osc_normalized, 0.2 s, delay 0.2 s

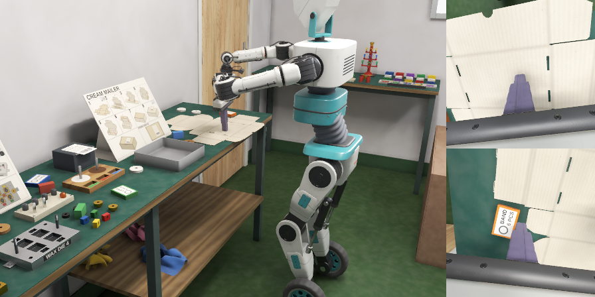R 613 -167 65, 0 0 -100, -4 100 0, 0. L 492 62 16, 1 -17 -99, -4 98 -17, 0. Base. Camera -543 1942 696, 46 -82 -34, -87 -49 1

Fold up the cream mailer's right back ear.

[0.000, -0.012, -0.084, 0.000, 0.000, 0.000, 1.00, 0.000, 0.000, 0.000, 0.000, 0.000, 0.000, 1.00, 0.000, 0.000, 0.000]
